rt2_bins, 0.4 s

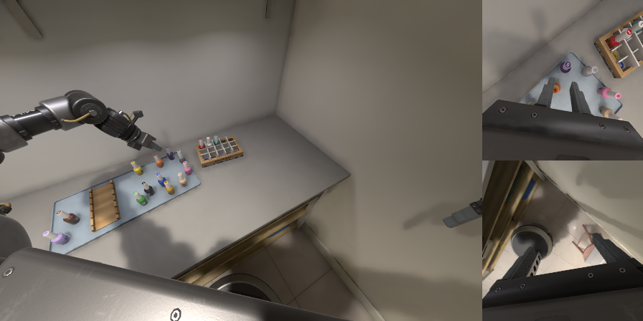R 364 -518 229, 0 0 -100, 0 -100 0, 110. L 580 484 122, 42 -10 -90, -22 -98 0, 30. Base. Head 10 48. Camera 128 14 614, 66 12 -74, 17 -98 0

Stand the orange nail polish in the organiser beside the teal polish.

0 128 128 128 128 128 128 0 121 138 118 128 128 128 185 128 128 128 128 128
